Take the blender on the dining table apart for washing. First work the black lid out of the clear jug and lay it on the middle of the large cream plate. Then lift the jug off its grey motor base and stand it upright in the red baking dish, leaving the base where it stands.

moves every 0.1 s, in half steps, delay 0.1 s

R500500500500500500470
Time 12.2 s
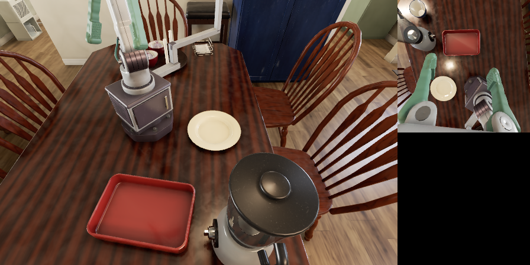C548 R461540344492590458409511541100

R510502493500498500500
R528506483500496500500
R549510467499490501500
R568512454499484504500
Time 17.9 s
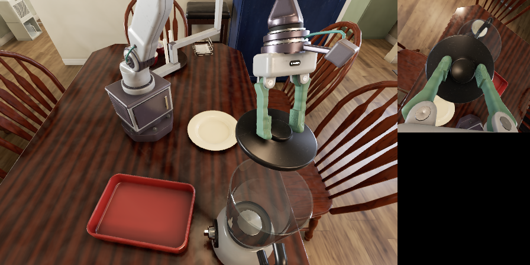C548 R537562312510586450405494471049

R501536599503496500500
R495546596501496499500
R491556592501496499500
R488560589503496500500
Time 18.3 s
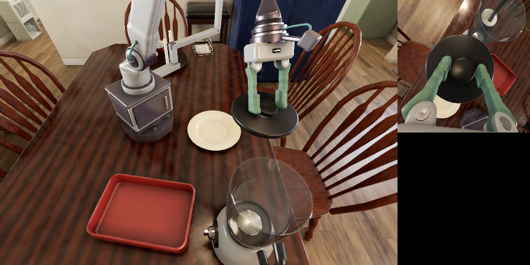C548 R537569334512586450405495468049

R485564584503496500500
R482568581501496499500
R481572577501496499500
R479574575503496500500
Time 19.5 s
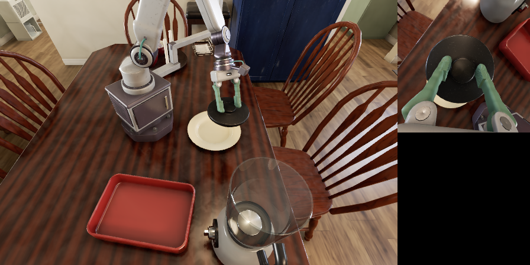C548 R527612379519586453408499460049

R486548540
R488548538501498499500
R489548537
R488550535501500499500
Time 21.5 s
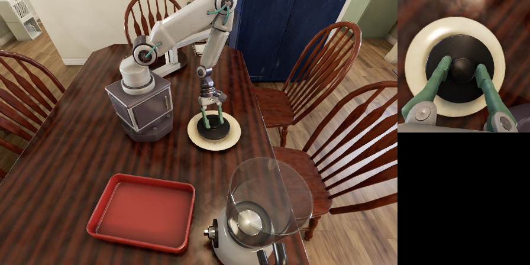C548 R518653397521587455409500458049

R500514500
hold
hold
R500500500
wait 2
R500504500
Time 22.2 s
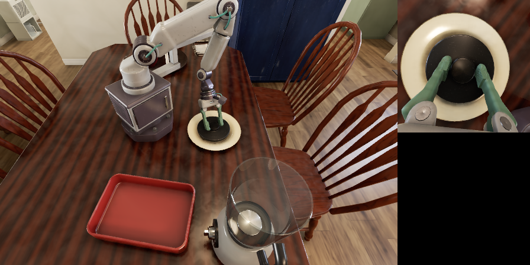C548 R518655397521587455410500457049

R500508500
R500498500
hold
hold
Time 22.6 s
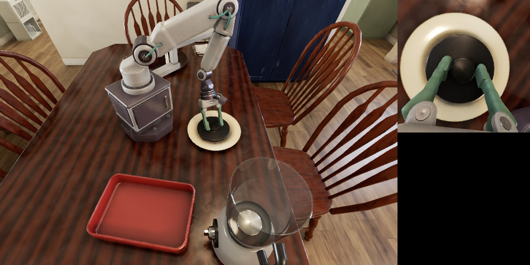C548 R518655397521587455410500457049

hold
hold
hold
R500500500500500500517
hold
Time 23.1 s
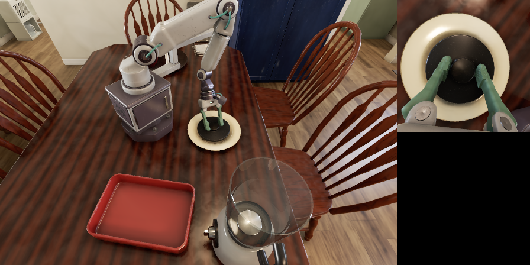C548 R518655397521587455410500457049

hold
hold
hold
R501498501
R501492501
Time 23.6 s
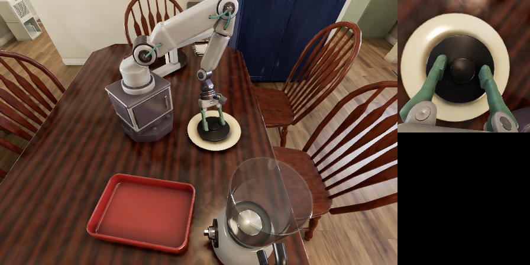C548 R518655397521587455409500457066

R501474501
R504454499
R520438491500502500500
R534428483501504499500
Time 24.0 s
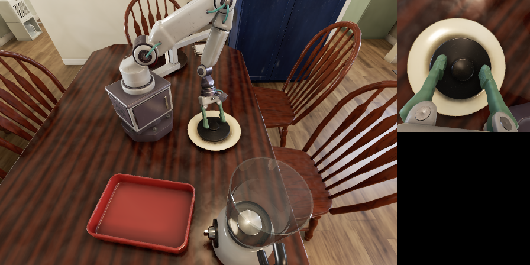C548 R519650397522587455410500457066

R534426471501504499500
R527428459501506499500
R518432448501506499500
R511434443501504496500
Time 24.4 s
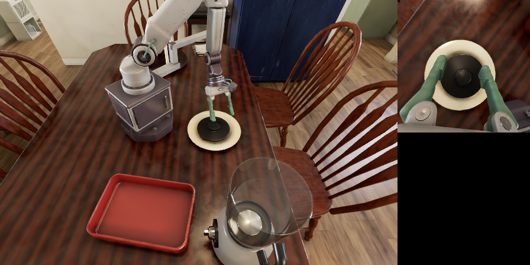C548 R525634391521587455408502461066

R507436442501506496500
R504440442500506497500
R505446443501506499500
R502450446501506499500
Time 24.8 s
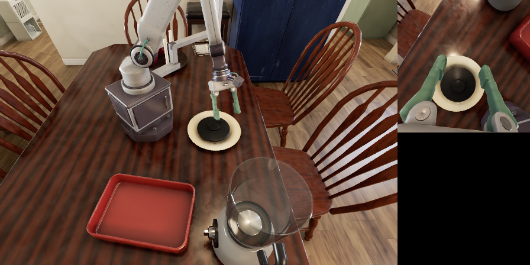C548 R527619379521587456406505465066

R502452449500506497500
R502454449500504497500
R502454449501506499500
R502450449500506497500
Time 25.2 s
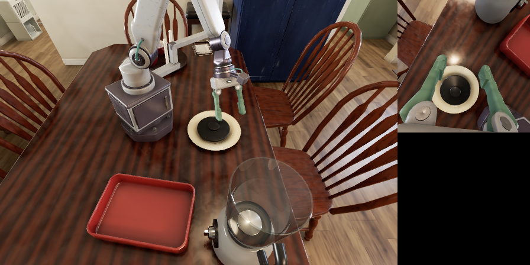C548 R527609367521587456405508469066

R502448446500506497500
R502444443501508496500
R502438435501508496500
R501434428501508496500
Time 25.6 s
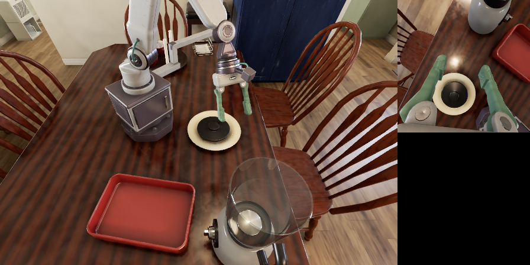C548 R528597355521587456404511475066

R501432422501510496500
R499432418501510496500
R495434414503510494500
R492438411503510494500
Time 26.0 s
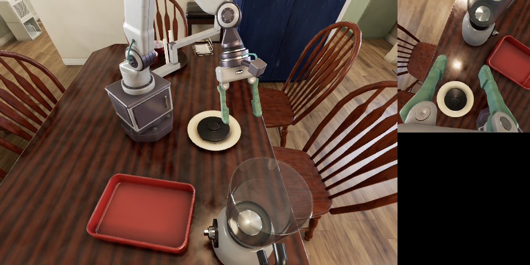C548 R528582338521588457403514482066

R488446407501510496500
R482454404500508497500
R474468401499508496500
R465484401500508494500
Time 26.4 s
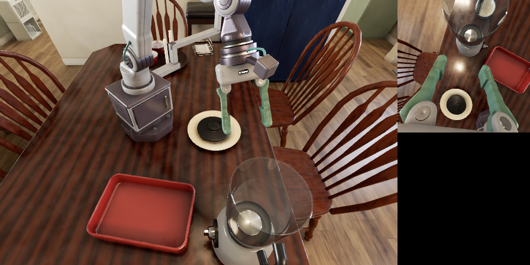C548 R525570318521588457402518489066

R460498404501506496500
R458506414500506497500
R467508434
R477504455
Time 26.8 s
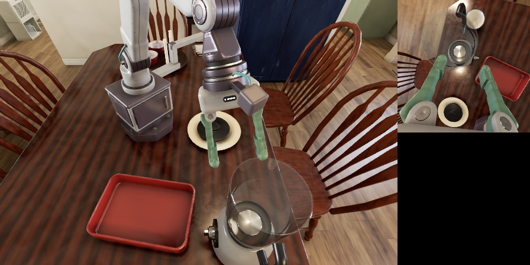C548 R516568297522588457402521494066

R489502477
hold
hold
hold
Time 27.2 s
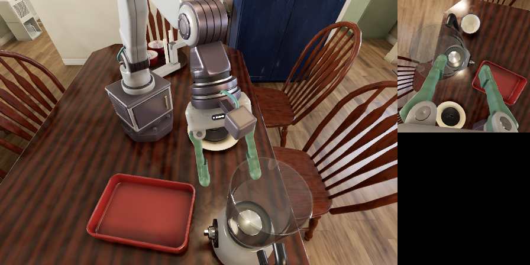C548 R513569291521588457402521495066

hold
R501502499500500500480
R504518496
R506536491
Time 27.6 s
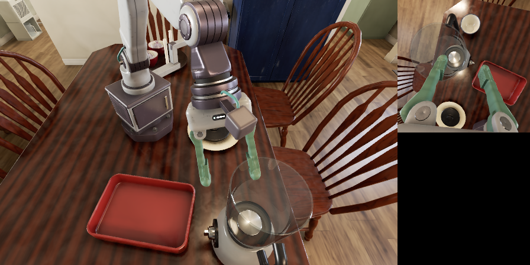C548 R513570291521587456402521495057

R506548491
R504554490
R504550490
R504540493
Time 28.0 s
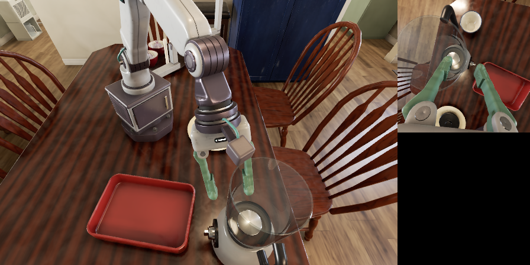C548 R514580289521587457402521495046

R503520497
R500506500
hold
hold
R500500500500500500460
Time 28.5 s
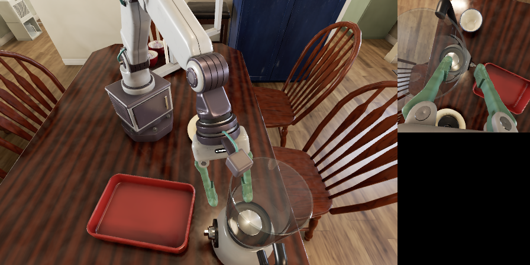C548 R515584288521587456402521495046

R500500500500500500460
R500500500500500500460
R500500500500500500464
hold
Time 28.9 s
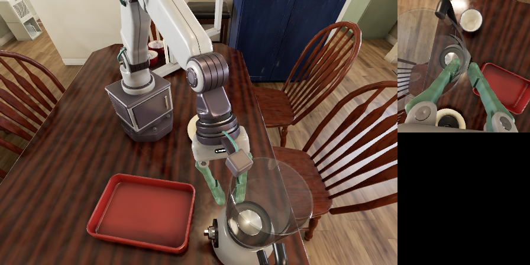C548 R515584288521587456402521495007

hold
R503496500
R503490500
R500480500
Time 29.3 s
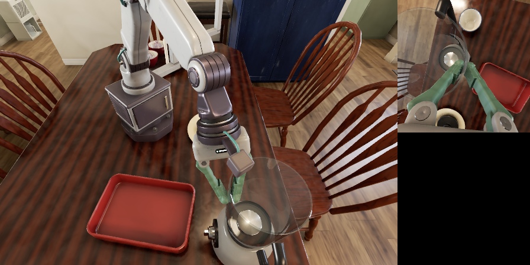C548 R515584288520588457402520495002

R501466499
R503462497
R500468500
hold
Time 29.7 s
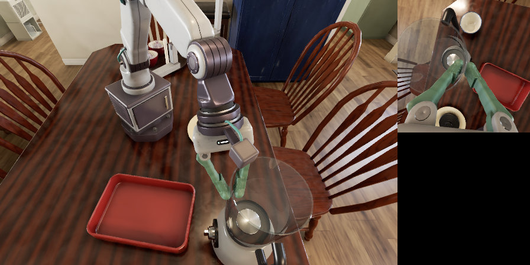C548 R515578288521587456402521495006

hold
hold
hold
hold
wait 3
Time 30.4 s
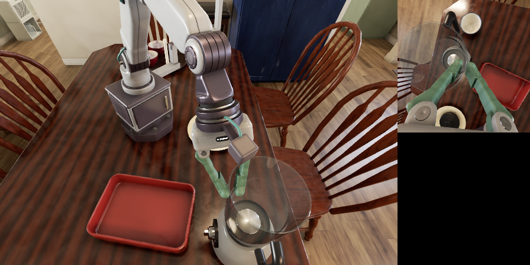C548 R514577288521587456402521495008

hold
R501502499500500500539
hold
hold
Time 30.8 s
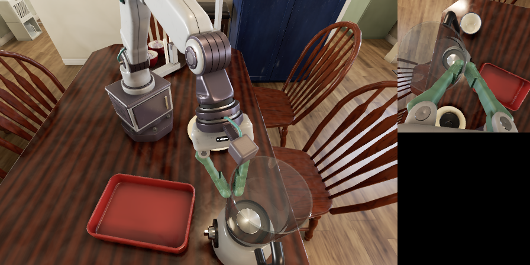C548 R515577288521587456402521495010

hold
hold
hold
R499502501
R499514504500504500500
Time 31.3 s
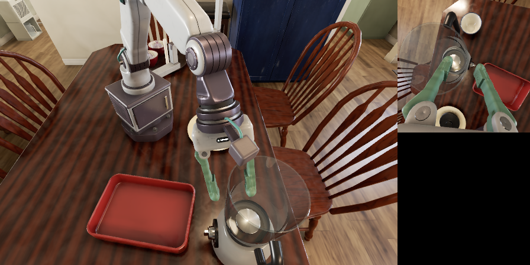C548 R515577288521587456402521495045

R497528506500506500500
R497532506500506500500
R497528506
R499516504500502500500
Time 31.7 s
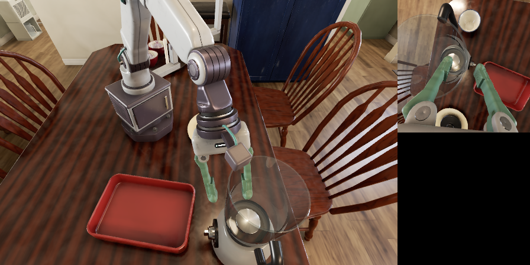C548 R514583289520587456402521499045

hold
R500500500
hold
R500500500500500500460
R500500500500500500460
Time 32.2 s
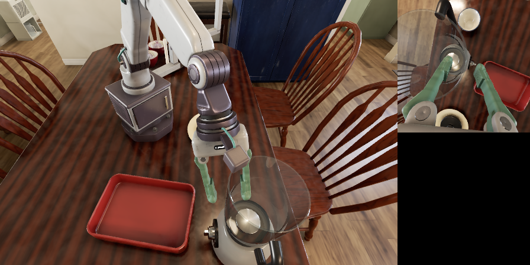C548 R514584289520587455402521499045

R500500500500500500460
R500500500500500500468
hold
hold
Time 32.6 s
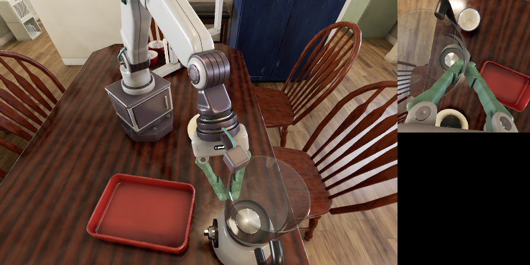C548 R514584289519587455402521499003

hold
R501494499
R501486499
R503472500
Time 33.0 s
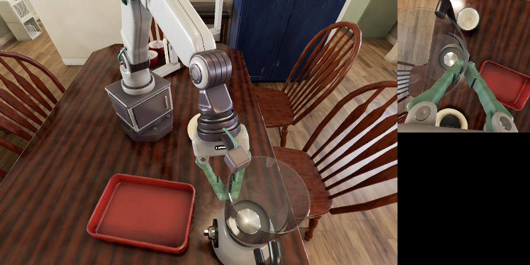C548 R514584289518588456402520499002

R501462499
R501466499
R500472500
R500482500
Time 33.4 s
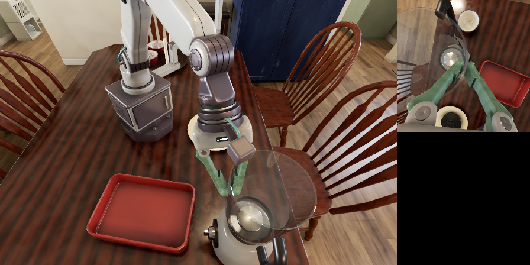C548 R514579289518588456402520499002

R501490499497500494500
hold
hold
R482494510499506496500
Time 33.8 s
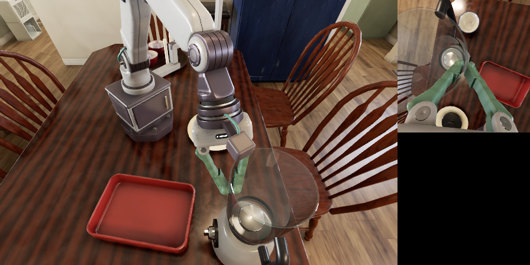C548 R514577289519588455402521499002

R459494522499512496500
R437494533500520497500
R424494540500528497500
R420496542500534497500
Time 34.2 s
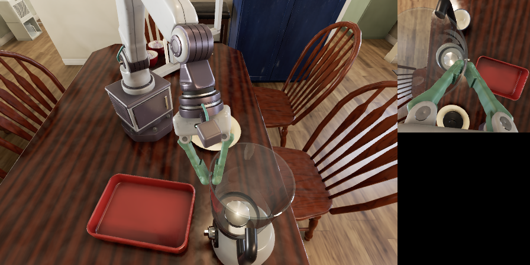C548 R504577295514587453403521511002

R421498540500536497500
R424502540500536497500
R427504537500538497500
R431506536500538497500
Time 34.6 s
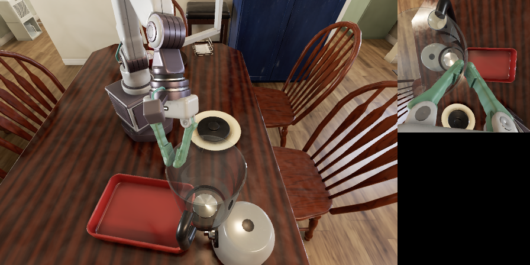C548 R487578304501587451409521537002

R432510534499538499500
R432516534499538499500
R434520536497536497500
R434526536497536497500
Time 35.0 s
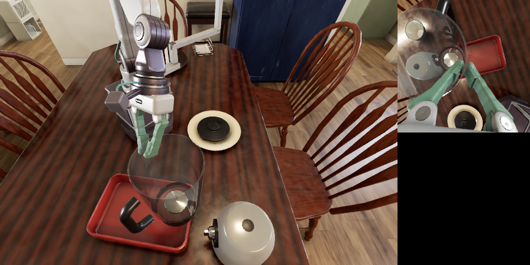C548 R471582311487587453424521561002

R435534534499538499500
R439546533499536499500
R444554532499534499500
R454554527499528499500
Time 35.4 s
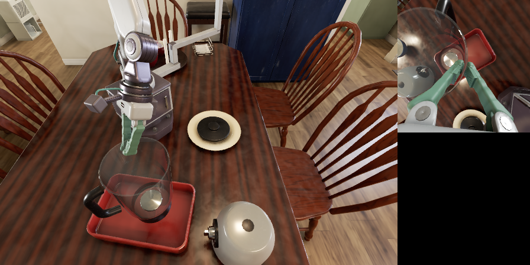C548 R457592319475587458443521580002

R466546520499520499500
R479532513497512497500
R486520509496508499500
R493508504
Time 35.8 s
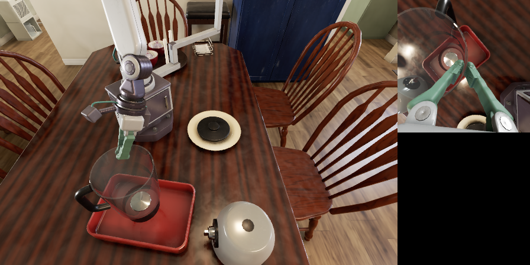C548 R451602322470588463455521587002

R499498501
hold
hold
hold
R501494499496500501500
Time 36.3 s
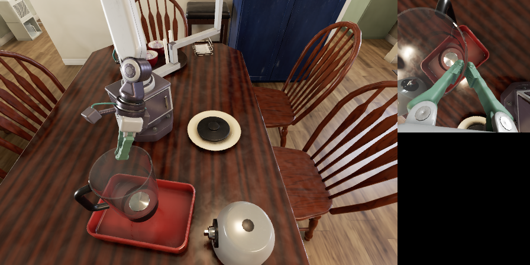C548 R450603323469588463456521587002

R501492499
hold
hold
hold
R501516499494500500500
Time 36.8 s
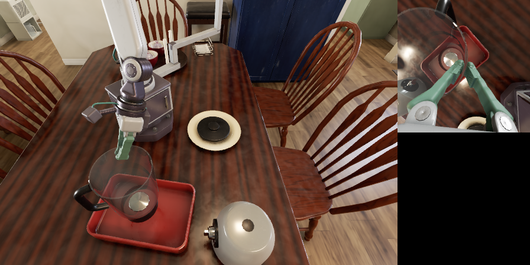C548 R450602323469587463456521587002

R500536500
R500548503
R501550501499500499500
R501548501
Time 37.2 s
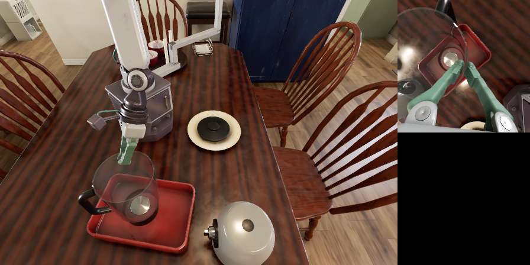C548 R450610323468587462455522587002

R500542500
R501528501
R501514501
R501504499
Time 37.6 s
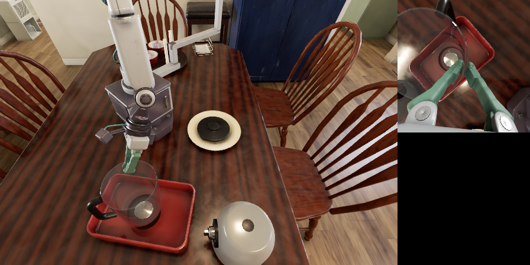C548 R450620323469587462456522587002

hold
hold
R500498497500500500540
R500498497500500500540
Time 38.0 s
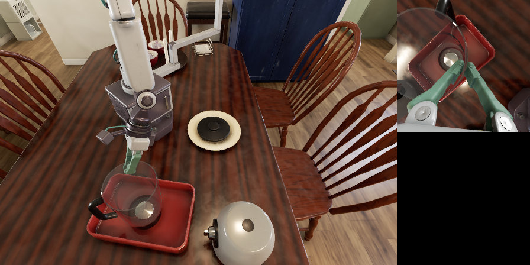C548 R450621323469587462456522587002

R500496500500500500540
R501492501499500501540
R503482503497500500529
R504468504
